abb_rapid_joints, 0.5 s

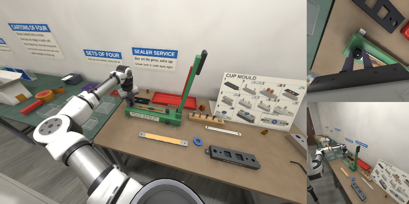R joints -80 97 84 89 -97 -96 -58, 696 318 885, 1 -2 -100, 75 -66 2, 25. Torso joints 539. Base. Camera 251 25 1339, 73 22 -65, 29 -96 0
MoveAbsJ [-80.2,96.5,83.7,88.9,-97.5,-95.6,-57.9], vmax, fine, tool0;
g_MoveTo 24.7;
Set_torso [538.7];
Set_base [0.0,0.0,0.0];

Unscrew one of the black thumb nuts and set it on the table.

MoveAbsJ [-78.7,96.2,83.3,86.7,-97.1,-96.2,-56.7], vmax, fine, tool0;
g_MoveTo 39.7;
Set_base [-0.1,0.0,0.0];
